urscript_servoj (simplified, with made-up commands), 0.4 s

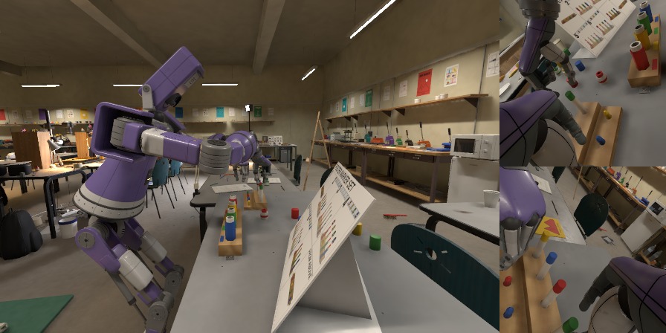R joints 102 21 -77 96 59 -66 29, 535 69 954, 0 0 -100, 70 72 0, 18, tips 15 24 124, 15 70 126, 6 44 74, -10 40 66. L joints 70 68 -46 126 75 -62 3, 436 181 943, 0 0 -100, -67 74 0, 17, tips 15 -24 125, 15 -69 125, 7 -43 74, -10 -40 66. Torso joints 421. Base. Camera 432 -963 1181, 5 99 -15, 100 -5 -1
right: servoj([1.7757, 0.3735, -1.3427, 1.6840, 1.0364, -1.1473, 0.5057])
right: rq_move(208)
right: set_thumb([0.015, 0.024, 0.124])
right: set_index([0.015, 0.070, 0.126])
right: set_middle([0.006, 0.044, 0.074])
right: set_ring([-0.010, 0.040, 0.066])
left: servoj([1.2296, 1.1837, -0.8019, 2.2066, 1.3099, -1.0848, 0.0595])
left: rq_move(209)
left: set_thumb([0.015, -0.024, 0.125])
left: set_index([0.015, -0.069, 0.125])
left: set_middle([0.007, -0.043, 0.074])
left: set_ring([-0.010, -0.040, 0.066])
set_torso([0.421])
set_base([0.000, 0.000, 0.0000])

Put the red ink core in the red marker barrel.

right: servoj([1.7422, 0.3724, -1.3564, 1.6739, 1.0038, -1.1195, 0.5038])
right: rq_move(229)
right: set_thumb([0.015, 0.029, 0.124])
right: set_index([0.015, 0.064, 0.126])
right: set_middle([0.006, 0.044, 0.075])
left: set_thumb([0.015, -0.023, 0.124])
left: set_index([0.014, -0.070, 0.126])
left: set_middle([0.006, -0.043, 0.074])
